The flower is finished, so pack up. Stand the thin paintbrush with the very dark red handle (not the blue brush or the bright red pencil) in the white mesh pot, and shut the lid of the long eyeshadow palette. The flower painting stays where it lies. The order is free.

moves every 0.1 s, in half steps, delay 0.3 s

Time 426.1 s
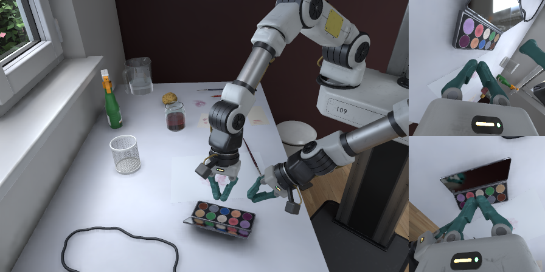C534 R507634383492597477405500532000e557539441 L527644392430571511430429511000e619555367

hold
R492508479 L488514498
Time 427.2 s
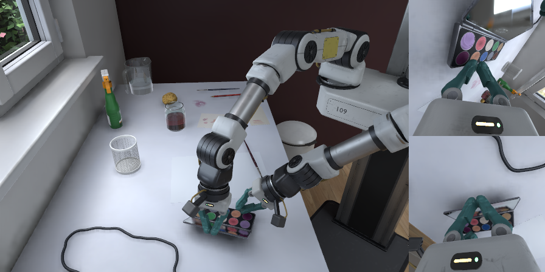C534 R501646366493597478405501532000e554563430 L520653391430571511430429511000e613564371

R506496514
R506488514
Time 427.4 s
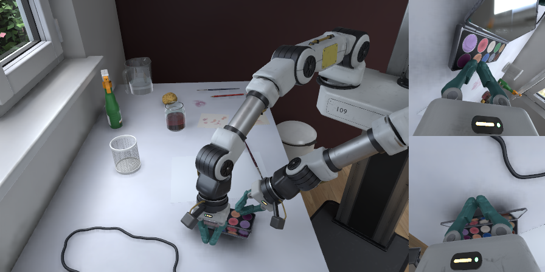C534 R500651364493597477405500532000e554570429 L519654391430570511430429511000e613565371

R506482514
R506478514
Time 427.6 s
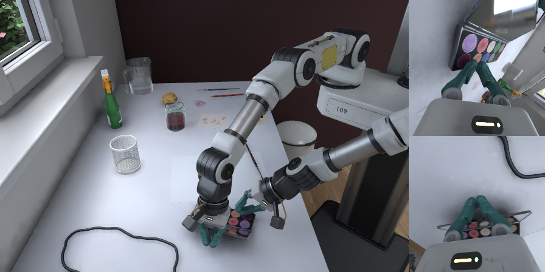C534 R501653365492597477405500532000e554570429 L519654391430570511431429511000e613565371

R509474519
R509474524
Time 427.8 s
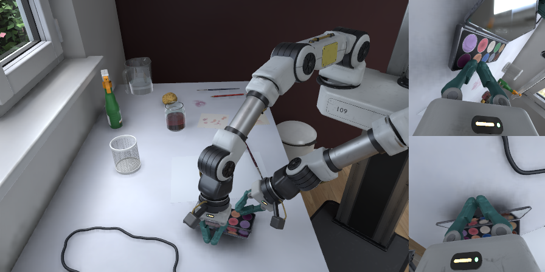C534 R501652366492597477405500532000e553566430 L519654391430570511431429511000e613565371

R512474529
R515476534
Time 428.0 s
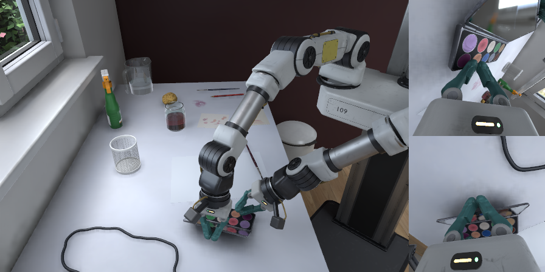C534 R502650367492597477405500533000e553563431 L519654391430570511431429511000e613565371

R516480543
R517486547 L506500502
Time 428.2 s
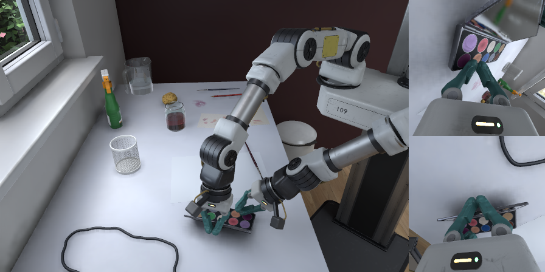C534 R502647370492597477405500533000e553558432 L519654391430570511431429511000e613565371

R520494557 L513488504
R523502562 L527472508
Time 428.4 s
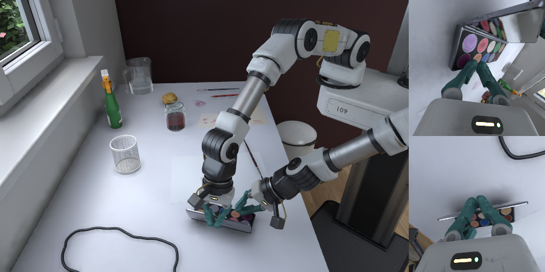C534 R504645373492597477405500533000e554553434 L519654391430570511431429511000e613565371

R522516557 L553456512499500496500
R519528546 L581452515499500491522
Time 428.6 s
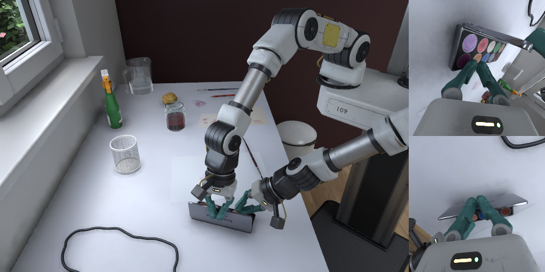C534 R505644378492597477405500533000e554548437 L520654391430570511431429511000e613565371

R515538534 L598450508498500485500
R511538526 L602452496496500478540
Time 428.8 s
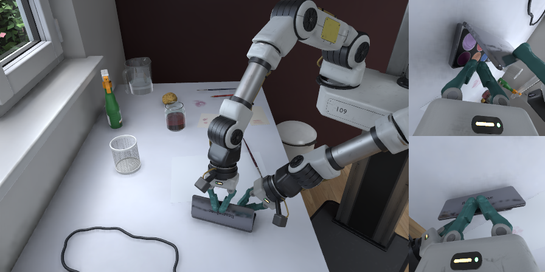C534 R507644384492597477405500533000e554544440 L522651392430571511430429511000e615563369

R506532514 L596454488496500474540
R503522505 L584458486496500474540
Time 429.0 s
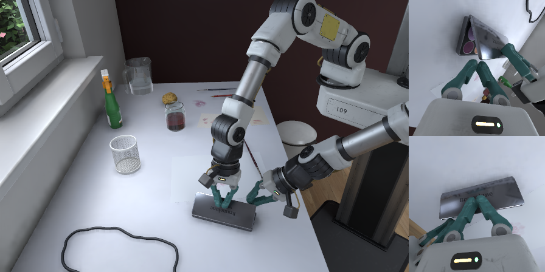C534 R509647389492597477405500532000e553543442 L529647393432572511428431512000e619555367

R502514501 L563466486496500478538
R502516501 L543474488499498483500
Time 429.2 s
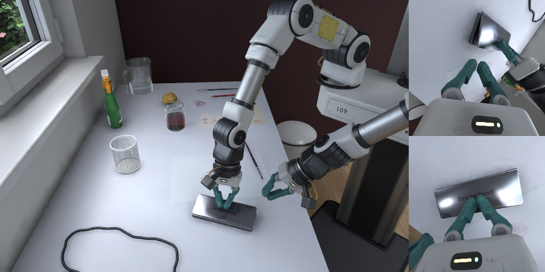C534 R510651392492597477405500533000e552544443 L539642393437577510424436512009e623545369

R502518501 L521486492
L508496496499500496500
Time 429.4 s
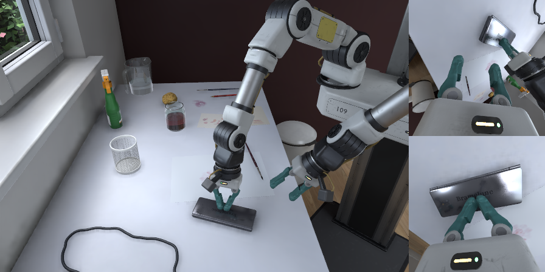C534 R510653392492597477405500533000e551545443 L548637392444582509419443514049e625534376

hold
hold
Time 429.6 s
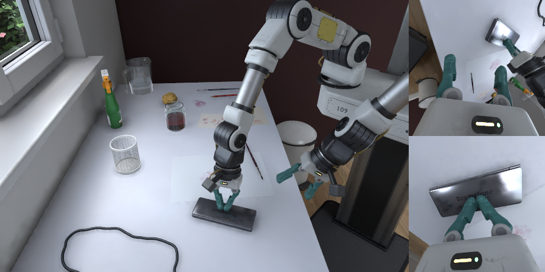C534 R510653392492597477405500533000e551546443 L553635390449585508416448514072e626528384

L500498500
hold
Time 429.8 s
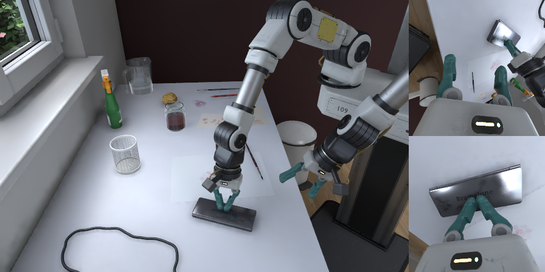C534 R510654392492597477405500533000e551546442 L554634390450586508415449513072e626526386

R502504501
R503484503503498499500
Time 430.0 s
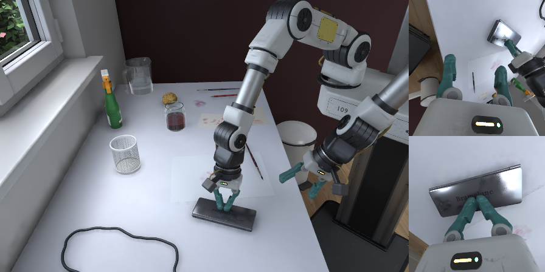C534 R510654392492597477405500533000e551546442 L554634390450586508415450514072e626526386

R508462513505494497500
R518442531509488497500
